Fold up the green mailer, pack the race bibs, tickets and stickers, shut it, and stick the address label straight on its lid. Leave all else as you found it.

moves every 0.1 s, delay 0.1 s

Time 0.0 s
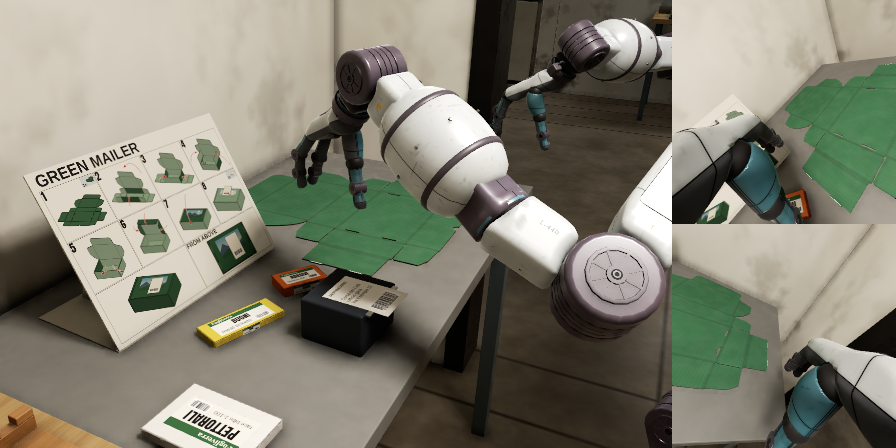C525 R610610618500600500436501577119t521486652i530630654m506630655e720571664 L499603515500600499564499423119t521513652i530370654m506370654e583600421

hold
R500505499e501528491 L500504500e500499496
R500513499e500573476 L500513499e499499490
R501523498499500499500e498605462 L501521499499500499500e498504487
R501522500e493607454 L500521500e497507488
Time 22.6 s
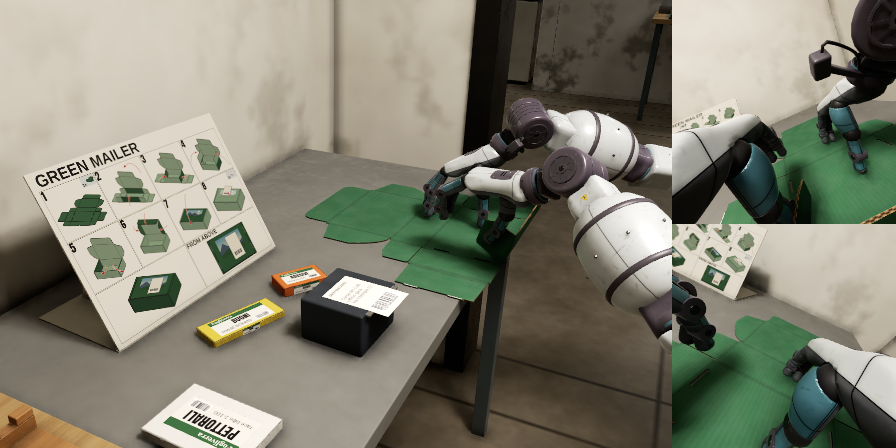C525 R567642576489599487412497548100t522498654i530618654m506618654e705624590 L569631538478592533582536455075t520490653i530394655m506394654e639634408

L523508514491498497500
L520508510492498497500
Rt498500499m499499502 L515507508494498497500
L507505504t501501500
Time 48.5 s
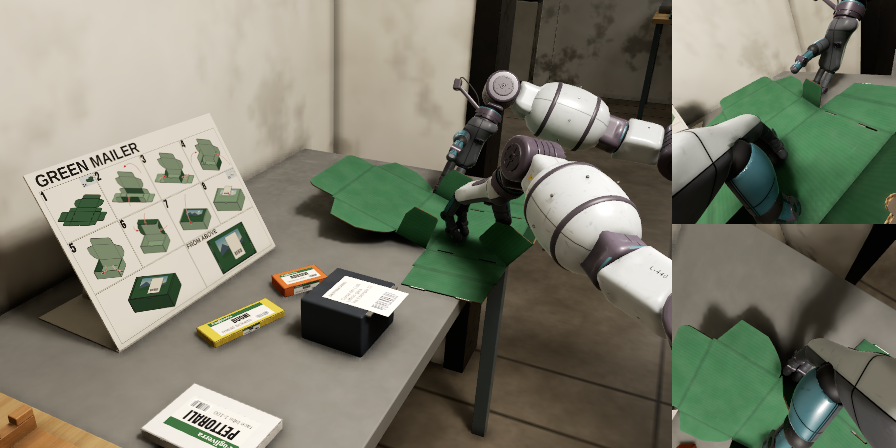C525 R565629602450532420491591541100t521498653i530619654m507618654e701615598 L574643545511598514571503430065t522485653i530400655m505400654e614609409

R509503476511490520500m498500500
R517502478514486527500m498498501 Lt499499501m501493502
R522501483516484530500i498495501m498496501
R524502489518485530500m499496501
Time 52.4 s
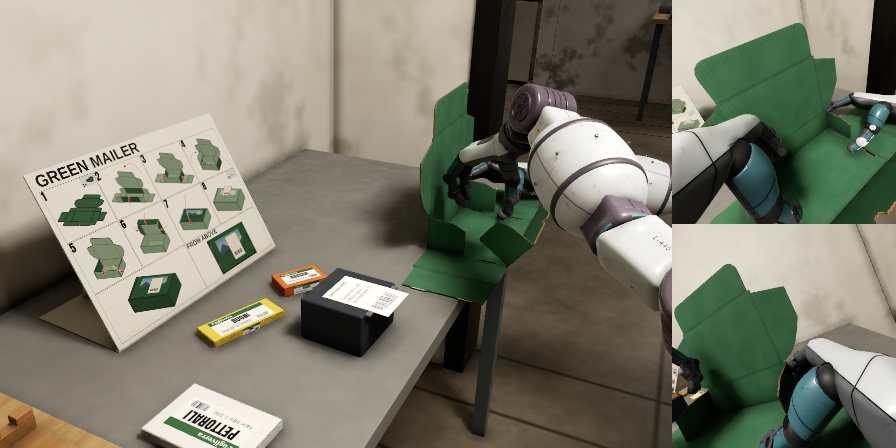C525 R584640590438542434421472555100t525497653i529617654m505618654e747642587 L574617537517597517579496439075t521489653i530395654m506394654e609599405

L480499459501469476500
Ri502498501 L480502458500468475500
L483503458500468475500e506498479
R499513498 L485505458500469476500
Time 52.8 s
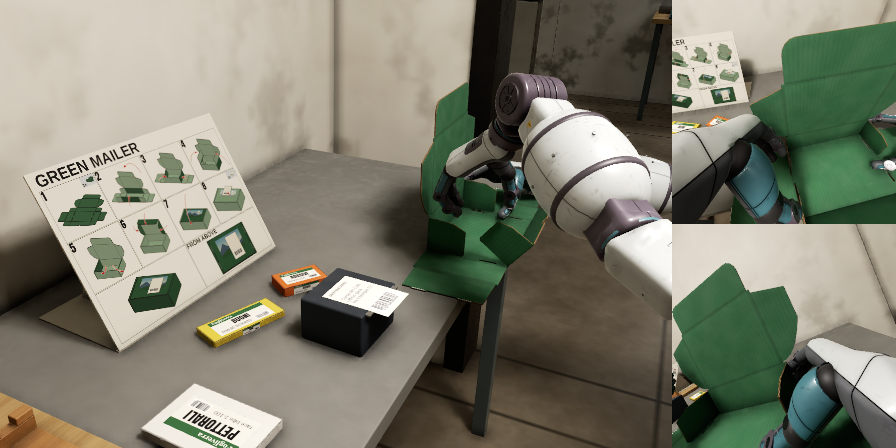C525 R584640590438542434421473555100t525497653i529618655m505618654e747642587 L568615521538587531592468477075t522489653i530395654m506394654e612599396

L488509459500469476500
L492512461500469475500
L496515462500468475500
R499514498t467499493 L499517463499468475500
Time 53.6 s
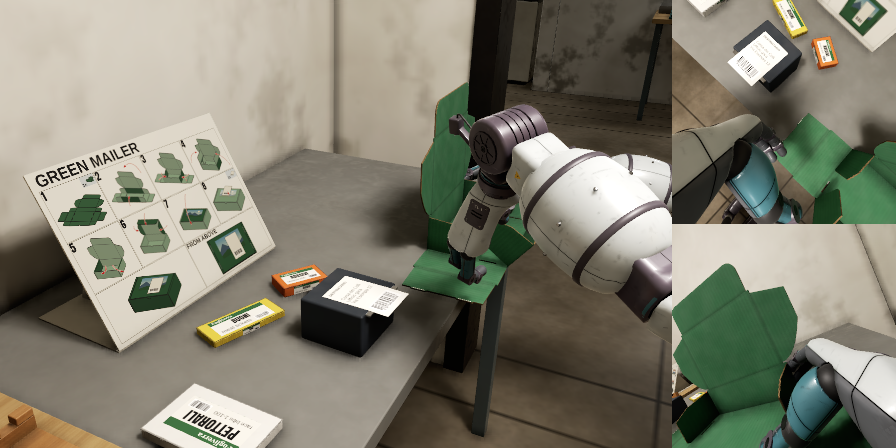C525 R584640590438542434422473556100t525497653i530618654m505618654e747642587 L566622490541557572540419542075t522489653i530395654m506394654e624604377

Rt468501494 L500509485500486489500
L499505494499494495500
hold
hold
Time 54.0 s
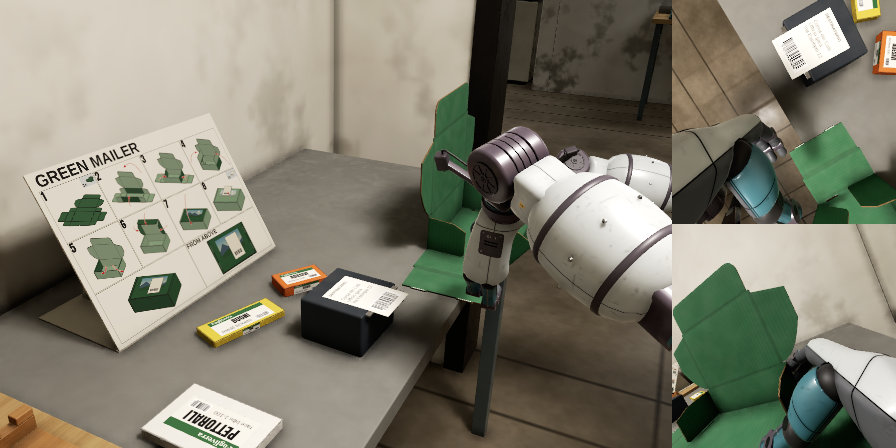C525 R584640590438543434421472555100t525497653i530618654m505618654e747642587 L566624485535552578522414547075t522489653i530395654m506394654e626605374

Rt467502494 L498504502m500501500
Ri500498501 L497510503t500503500i500497500m500498500
Rt467503494 L496519504t500507500i500493500m500494500
Rt467503495 L495528505500501499500t500509500i500490500m500490500
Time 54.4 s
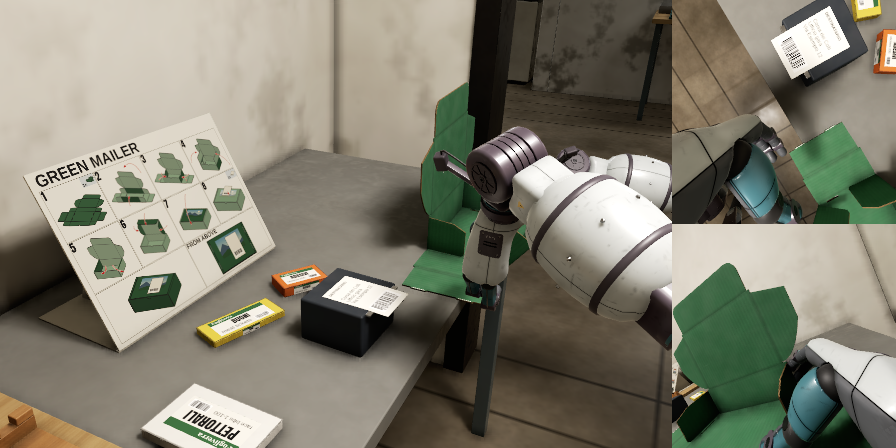C525 R584640590438543434421472555100t525497653i530619654m505618654e747642587 L566625485535552578522415547076t522490653i530394654m506394654e626605374

L495532507t500511500i500489500m500489500
Rt468504495i501496501 L499530513t500509500i500492500m500491500
L503523520
L506513526
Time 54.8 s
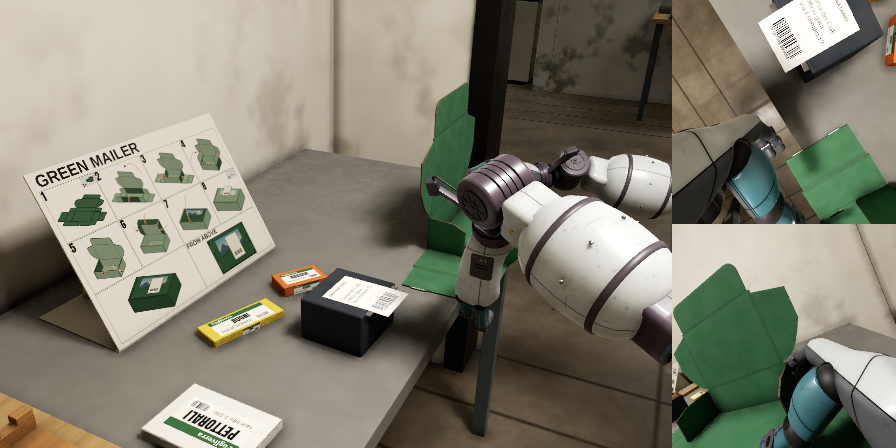C525 R584640590438543434421472555100t525498653i530619655m505618654e747642587 L565637489537551578522414546102t521503653i530381654m506381654e627610378

L508503528499500501500
Rt467504495i501495501 L509491523499503505500
L509481515500505511500
L509475509500508518500
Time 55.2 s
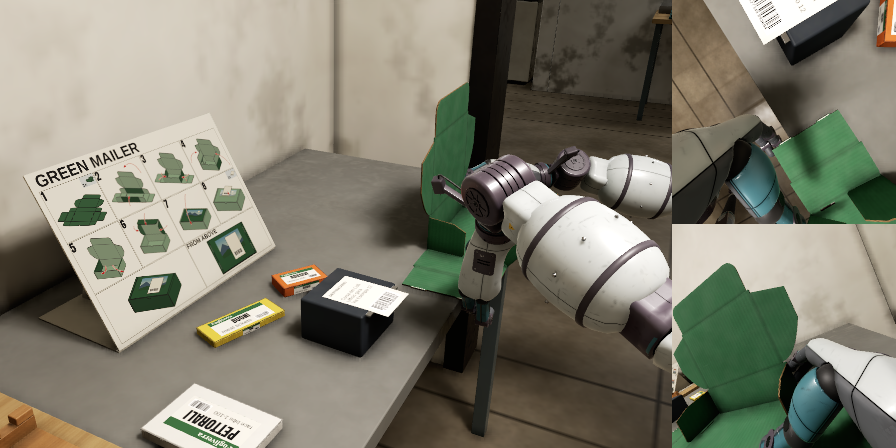C525 R584640590438543434421472555100t525498653i530619655m505618654e747642587 L569636498536554576527416546104t521504653i530380654m506380654e626611383

L510475507499511523500
Ri500496500 L511479507499513528500
L511486508499515531500
Ri500496500 L513491508500516533500
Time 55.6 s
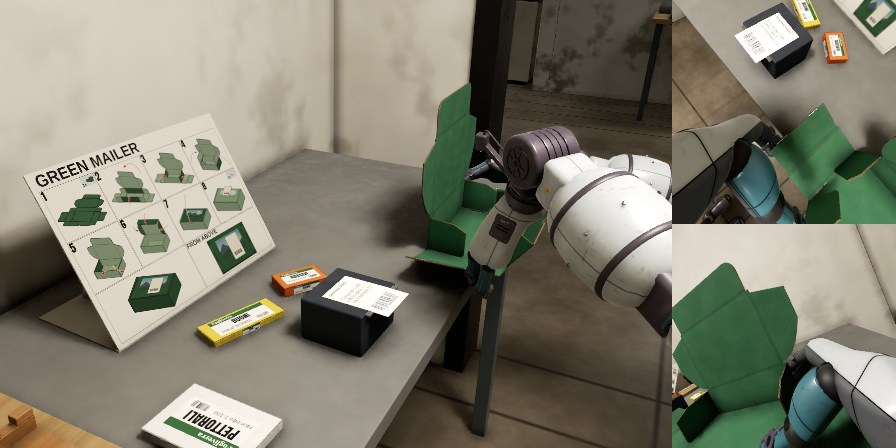C525 R584640590438542434422472555099t525498653i530618655m505618654e747642587 L573628500528564571556428542104t521504653i530380654m506380654e626608378

Rt468504495 L512493509500516533500e512493476
L512496509500516533500i500500501e513494476
Rt468503495 L510498509500516534500
Ri501498501 L510503510500516534500
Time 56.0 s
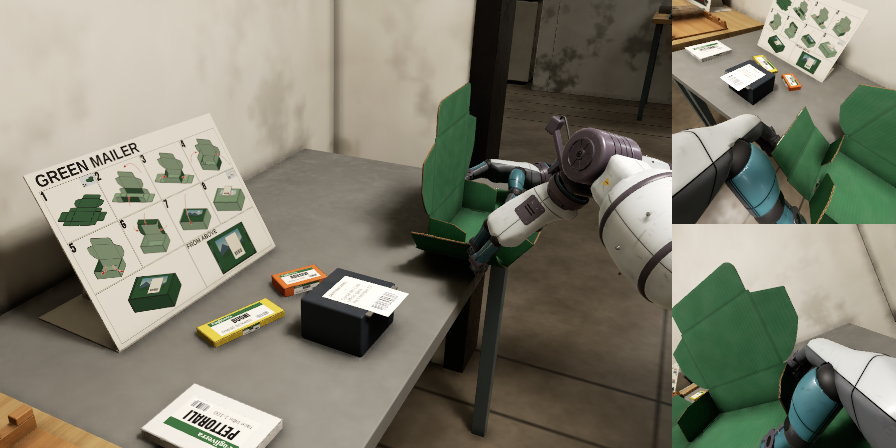C525 R584640590438543434421472555099t525498653i529617654m505618654e747642587 L578625503509575565592469523105t521504653i530379655m506380654e632606367

Rt468503495 L508505511500516534500i500502500
L507509512500515533500e520507484
L506511512500515533500i500502500
Rt469502495 L507513515499515534500
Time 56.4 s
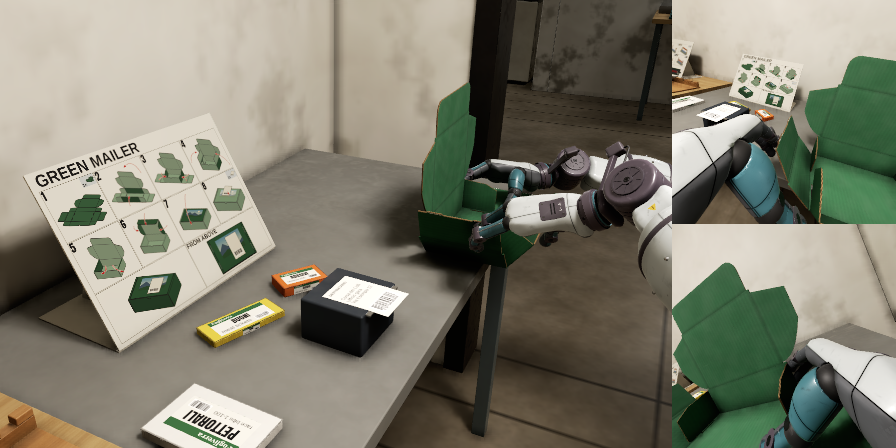C525 R584640590438543434421472555099t525498653i530618655m505618654e747642587 L580626507487575565599516501105t521504653i529379655m506380654e640608361

L508514520497512532500
L510511529496502521500i500502500e515537527
L508505535495492508500
L498498535495490501500i501502500
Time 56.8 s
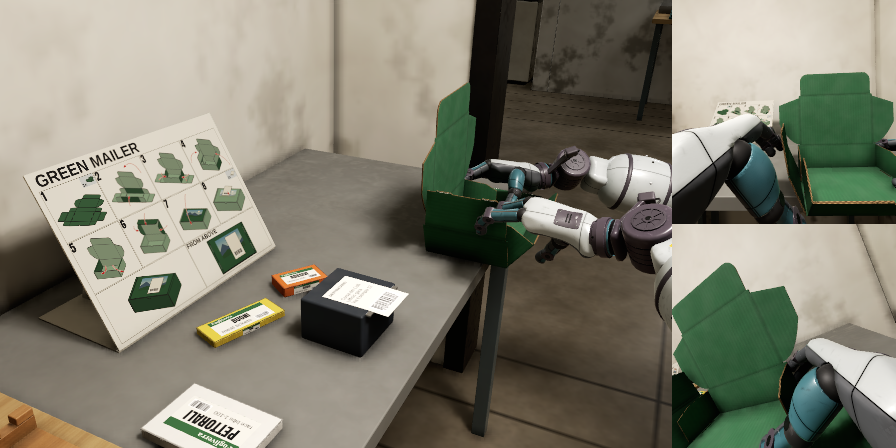C525 R584640590438543434421472555100t525498653i530618655m505618654e747642587 L584628515467570563585551489104t521504653i529380654m506380654e645621369

L486495529494494498500
L479493525492499498500
Rt469501495i501496500 L480493525489503499500e467489530
L487497528482510499500i501499500e458475526
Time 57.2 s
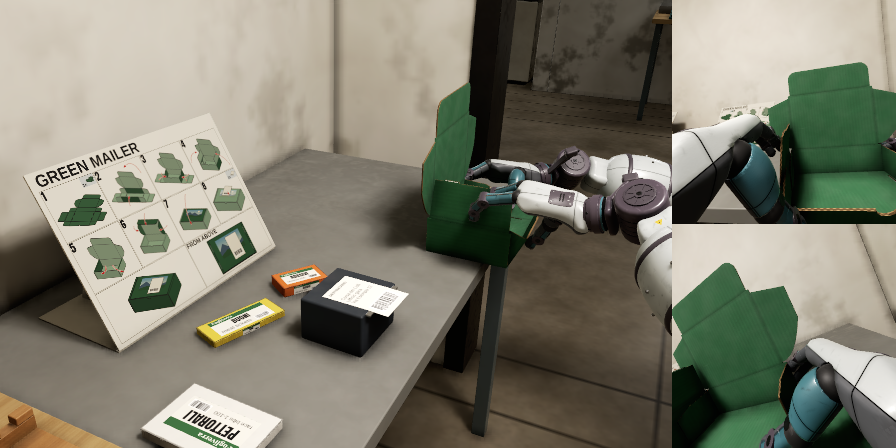C525 R584640590438543434421472555100t525498653i530618655m505618654e747642587 L579626526463576554586549490104t521505653i530382655m506380654e637623384

L494500528475516499500
L497503523476518497500
L498505517482516495500t502497501i501499501
Ri501498501 L498505509490509495500
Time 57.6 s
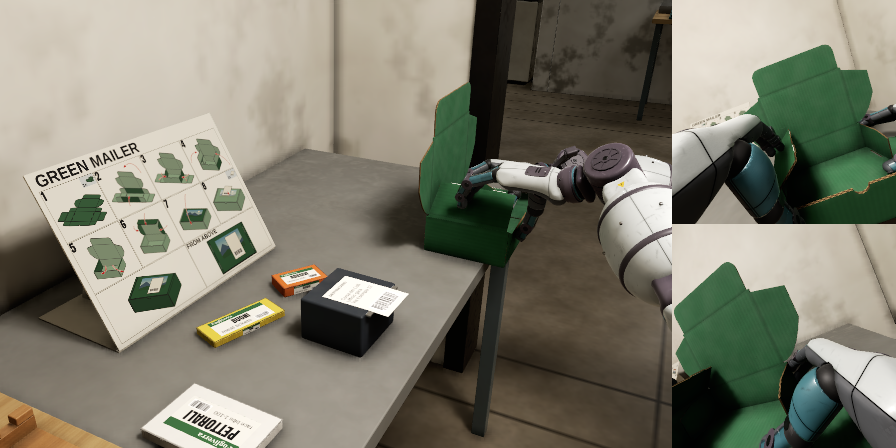C525 R584640591438543434422472555099t525498653i530617654m505618654e747642587 L578626535474590535582540459106t520506653i529380654m506380654e621611393

L498504504496504497500
Li501500500
Rt470500495 Lt501497501
hold
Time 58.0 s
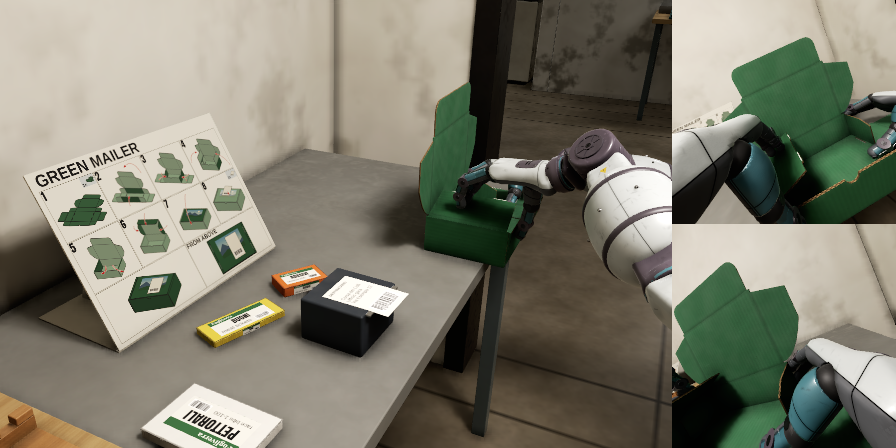C525 R584640590438542434422472555099t525499653i530619654m505618654e747642587 L578626536478592531581535452105t521505653i530379655m506380654e619609393

R498514497505498502500
R498514497505498501500i501496501 Li501499500m500501501
R498514497505499501500t470499495 Lt500493501i500503501m500503501
R498515498504499500500 Lt500487501i500507501m500505500
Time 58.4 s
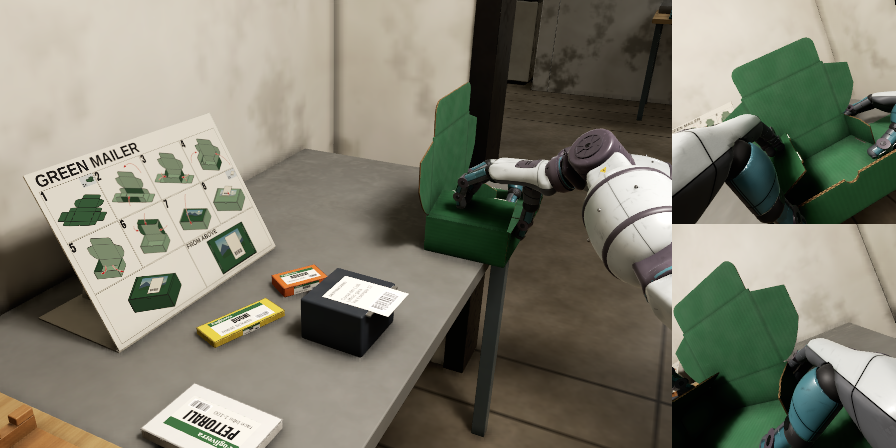C525 R584640590439543434421473555099t525499653i530619655m505618654e747642587 L578626536479592532581535452104t521504654i530379655m506381655e619609393

Lt500482502i500511502m500506500
R498514498504498500500i500496501 Lt501486501
Rt470498495 Lt501492500i500507500m500503500
Ri499496501 Lt501497500i500502499m500501500
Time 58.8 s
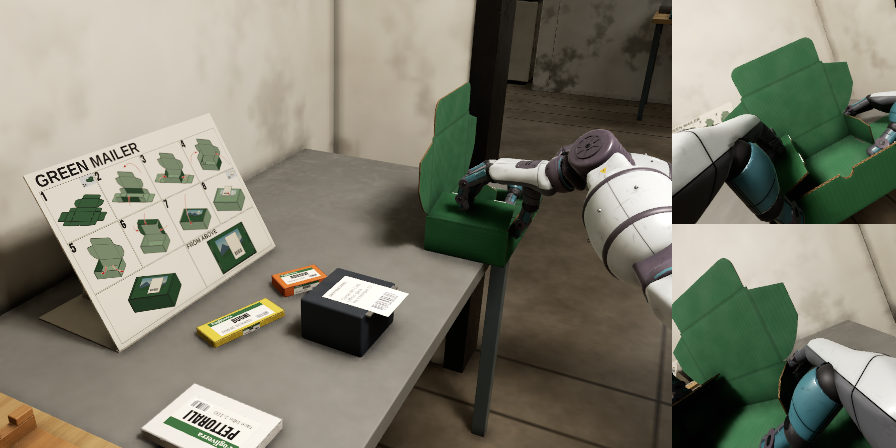C525 R583640590440544433420476555099t524499653i531618655m505618654e746641588 L578626536479592532581535452089t521496655i529386656m506386655e619609393

Rt471498495 Lt501500500i500499499m500499500
L498502501t500501500i500498500m500498500
Rt471497495 Li501500500m500500499
Ri499497500 Li501500500
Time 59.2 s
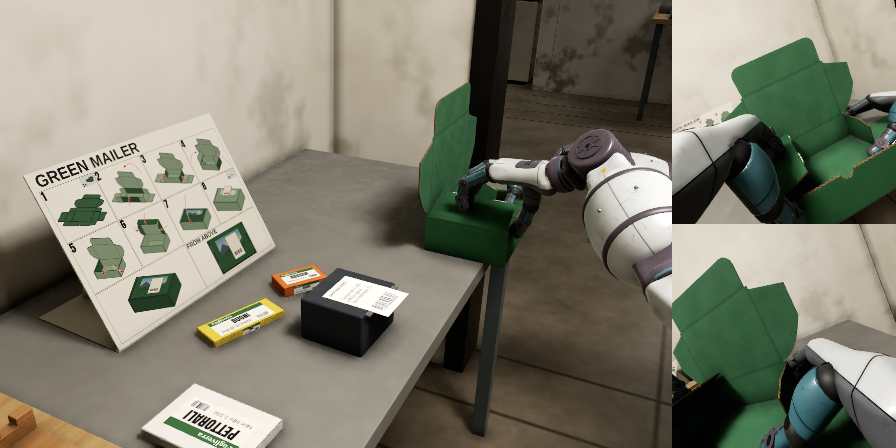C525 R583640590440544433420475555099t524499654i530618655m505618654e746641588 L578626536479592532581535452092t521498654i529385655m506386655e619609393

Rt472497495 Lt500501499i500499499
L499504503497504499500t500497500i500502500m500501501
Rt472496495i500498500 L500508510489519498500t501484501i500510501m500505501
L501511514482531495500t501470499i500520501m500509500
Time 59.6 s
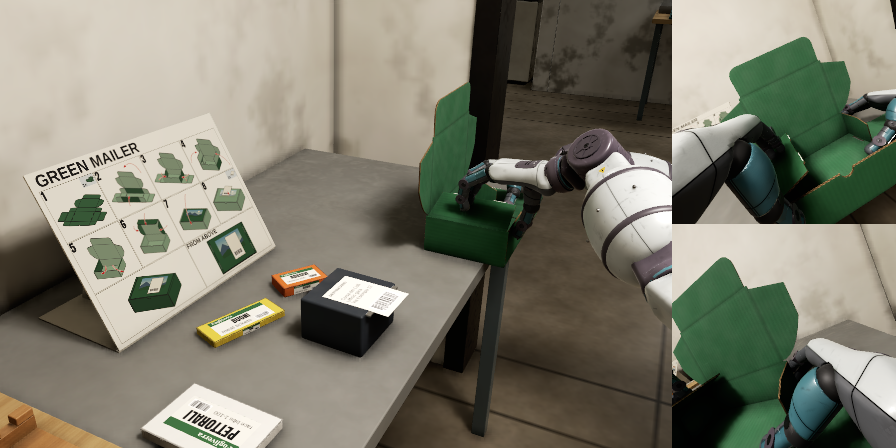C525 R583640590440544433420475555098t524499654i529617655m505618654e746641588 L579628536482594528576531443089t521496654i529387655m506387654e617606393

L498513510478529490500t502463497i500522500m500512499
Rt473494494 L496515503477521488500
Ri501498501 L497513496476517491500t503464491i500520495m500520497
R499514496t473492494 L499512489477518497500t503467490i500520494m500523497
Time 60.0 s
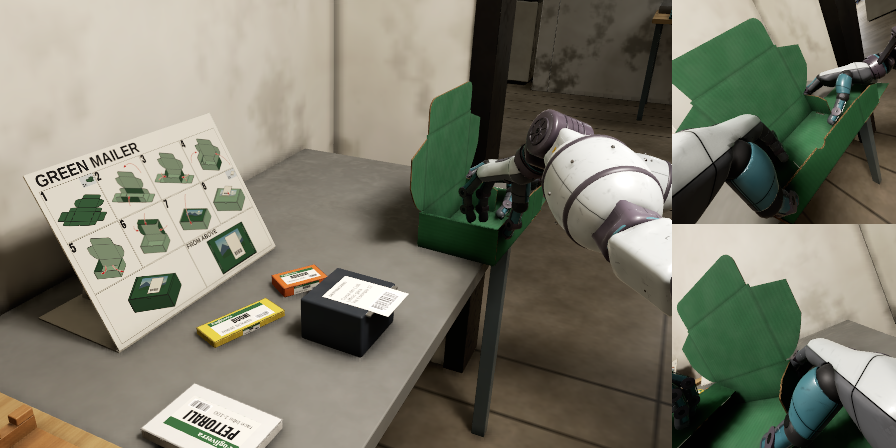C525 R583640591440544433420475555097t524500654i529618654m505618654e746641588 L580632536500600500553500415046t523471653i529411655m506398653e606592401

Rt473492494 L498510480485519505500t502470490i500518494m500522497
Ri501496501 L494506475495520512500t500477492i500512497m500517498e501486474
Rt472491494 L486503483501522516500t499484495i500508499m500513499e504489471
L479502495503524517500i500514497m500512499e503492480
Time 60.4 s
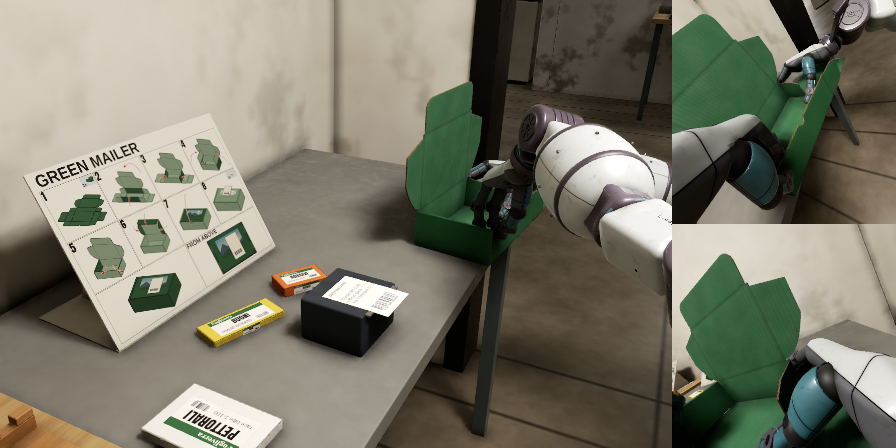C525 R583641590440543433420475555098t526499654i530617655m505618654e746642588 L578634529484598491528496404005t528446646i529423651m506419652e605586396

Rt470492494i501500500 L476504508503526519500t496490497i500519495m500510499e501495491
Ri501500500 L477506514503527520500t496486495i500520493m500508499
R500514498t469493493 L481508515503526520500t496483494i500520493m500506499
Rt469493493 L483511513503524518500t495480492i501520493
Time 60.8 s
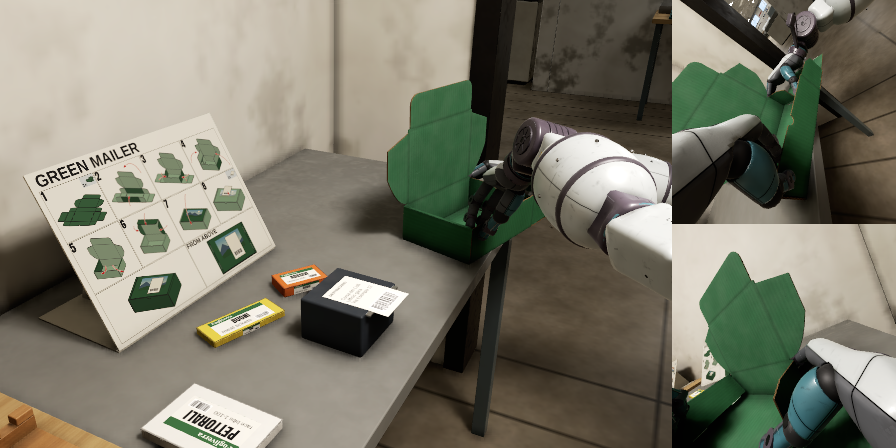C525 R583640591440543433421475556098t526499654i530618655m505618654e746641588 L570633533461592504496503400002t530449648i528426652m506427652e605585394

Ri500499500 L484514512503524518500m500503500
Rt469492493 L483517512503523517500t494478490i501515494m500506498
R497516496t469493493 L485519510503519513500
R496517497t469497493 L486522508501515510500
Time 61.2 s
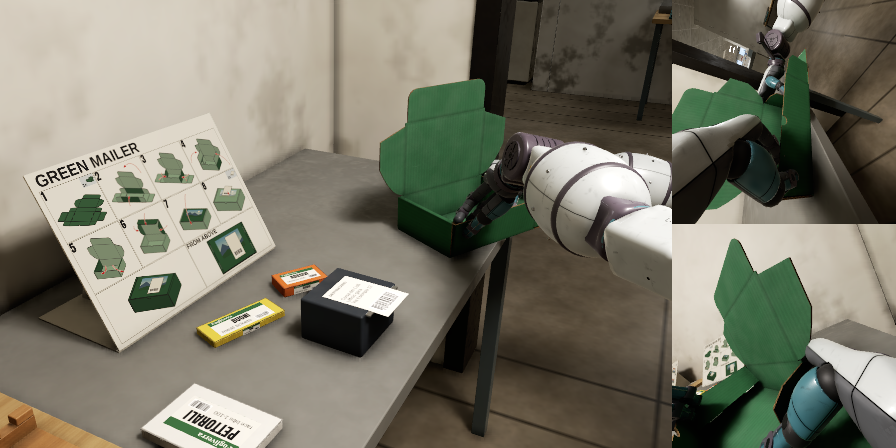C525 R584640591439542433421476556101t524496653i530618655m505618654e747642587 L564633537444580523466503406000t536450649i527428651m506433650e605582393

Rt468497493i501500500 L484525508501512509500
Rt468498493 L483526508501511508500
L484528507501509506500
Rt469501494i500499500 L486529505
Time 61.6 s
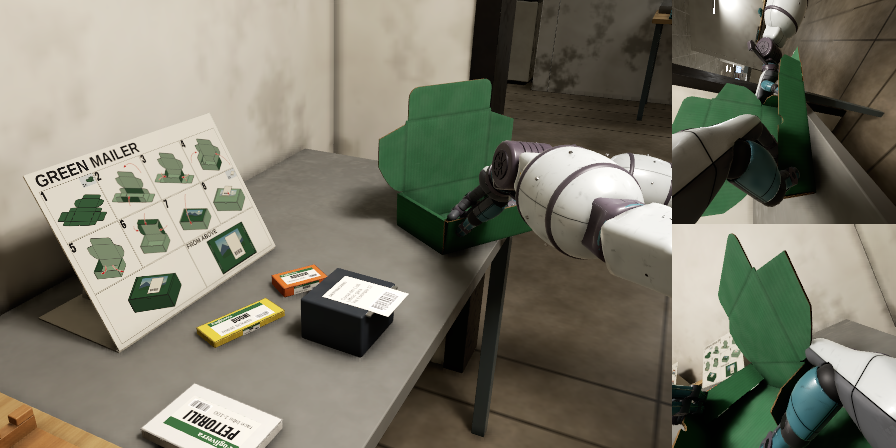C525 R585640590439542433421476556103t524495653i530620654m505618654e747642587 L561633540442576530457502410000t538448648i526427651m506433650e604581394

Rt470501494i500498500 L487531504
Rt471502494i500497500 L487532504499504504500
Rt471504495i500497501 L489530502
Rt473505496 L491529500
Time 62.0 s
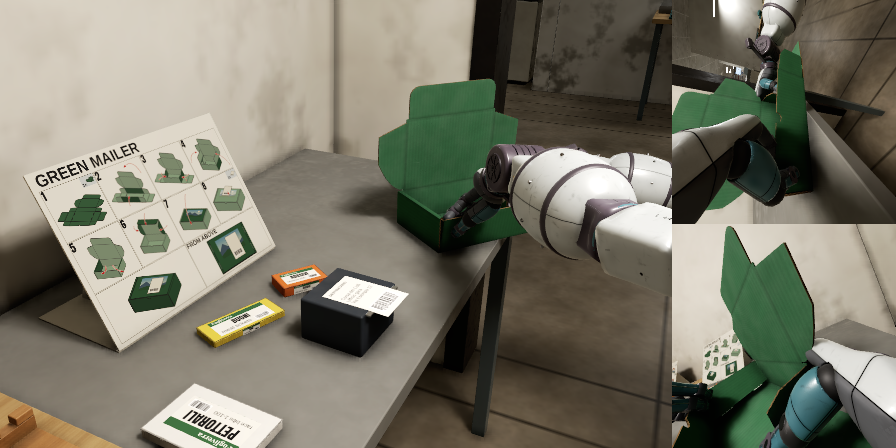C525 R585640590440543433421476556105t525494652i530620654m505618654e747642588 L560635541442576529457502410000t538447647i526428651m506433649e603581395

Rt474506496i501496501 L490530500
L490530499
Rt475506497 L489530498
Rt476507498i500496501 L489531497t489482493i503515496
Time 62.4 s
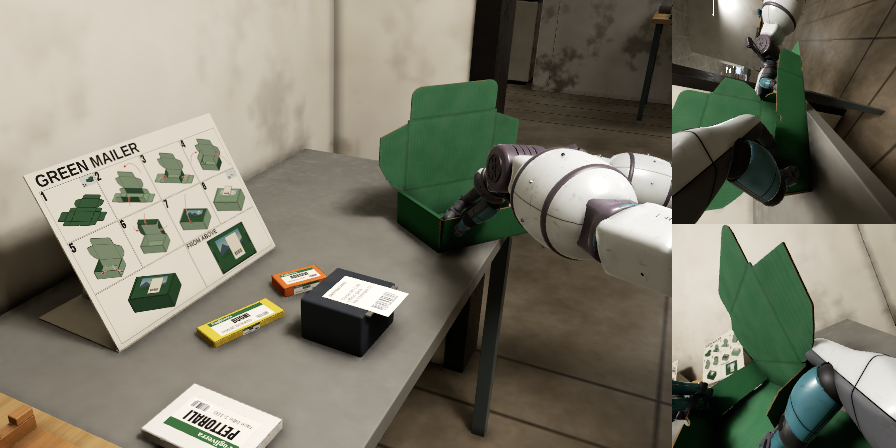C525 R585640590440543433420476556104t526494652i530619654m505618654e747642588 L560635541442576529457502410000t538447647i526427651m506432649e603581395

Rt477508498 L488531496
R493515499505499502500t476508498i500495501 L488531496
R493516499t479508499 L488531495
Rt478508499 L487531494
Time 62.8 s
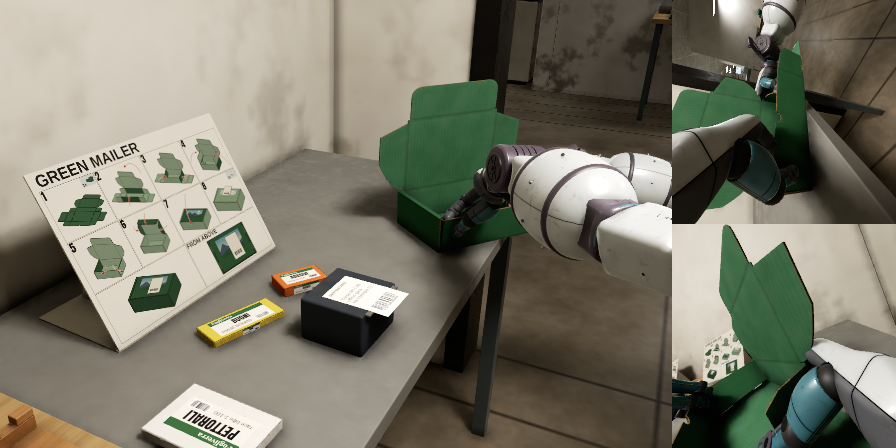C525 R585641590440544433420475555103t527495652i530620654m505618654e747641588 L559635540442576529457502410000t538445647i526425652m506432650e603581395

R493516499t478509499i499494501 L487531494
R493516498 L487531494
Rt476510499
R493517498
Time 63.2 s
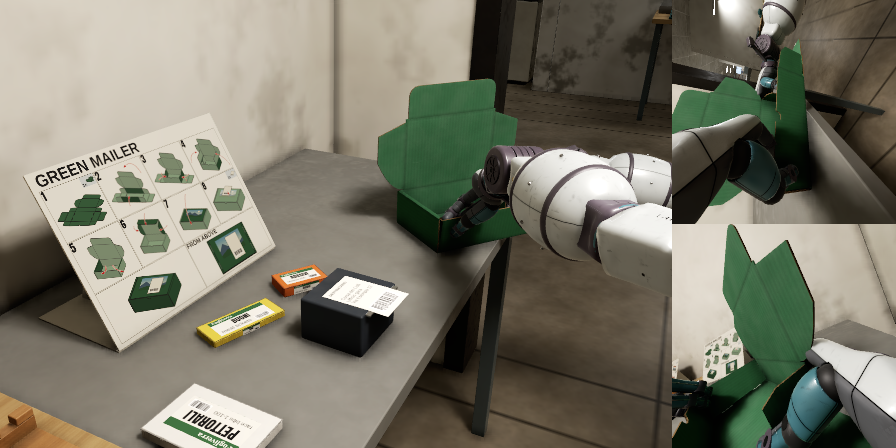C525 R585641590440544433420475555102t528496653i530619655m505618654e747641588 L559635540442576529457502410000t537444647i526424652m506431650e604581395

Rt475510499i499494501
R493516498t474510498
R493516498
Rt473510498
Ri500494501
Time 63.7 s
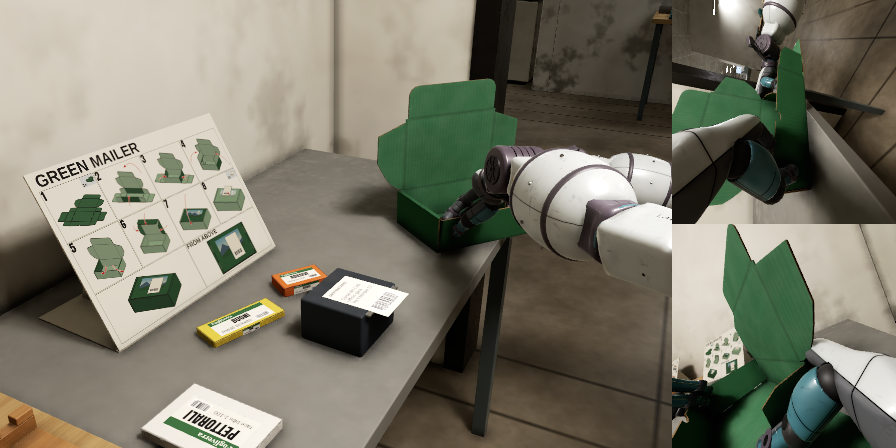C525 R585641590440544433420475555101t528496653i529619655m505618654e747641588 L559635540442576529458502409000t537444647i526424652m506431650e604581395

Rt472510498
Rt472511498
Rt471511498
R493517498i501493500
Rt471511497
Rt470511497
hold
Rt469512497i500493501
hold
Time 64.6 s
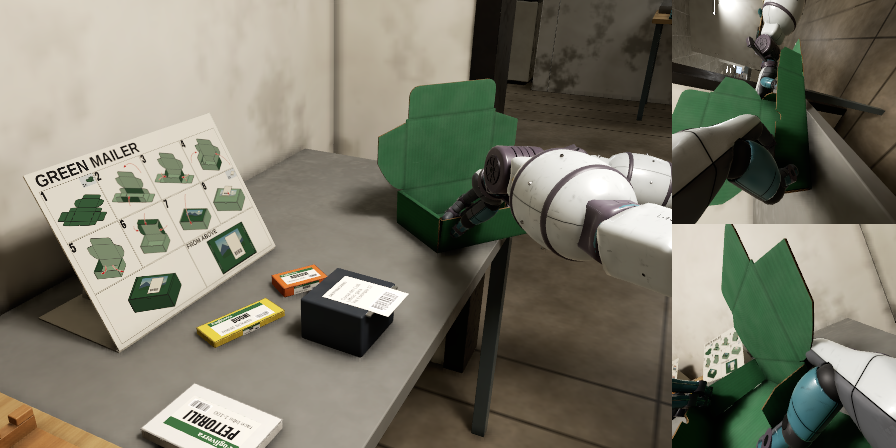C525 R585641590441544432420476555101t528497653i530618654m505618654e747641588 L559635540442576529458502409000t537444647i526424652m506431650e604581394

Rt468512497 L489530494500506505500t489488495i503517495m500502500
Ri500493502 L490530494501506508500t488494498i503513497m500500501
Rt468513497 L491529494503506511500t487498500i504511498m500499501
Rt467513496 L491528494503505513500t486501501i504510499m500498502
L492528494503505514500t486503502i504510499
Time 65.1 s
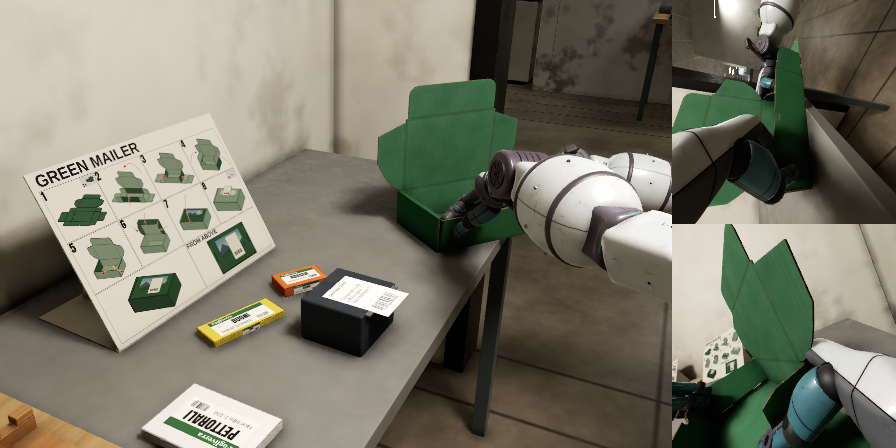C525 R585641590441544432420476555101t527496653i530618655m505618654e747641588 L559635540437571533457504410000t539444647i525420653m506429651e606584392

R493517498t467513496 L492528494503505515500t485504503i504510499m500498502
Rt467514496 L492529494502506515500t485503502i505510499
L492529495500505513500t485502501
R493516498 L492528495498505510500i505511498
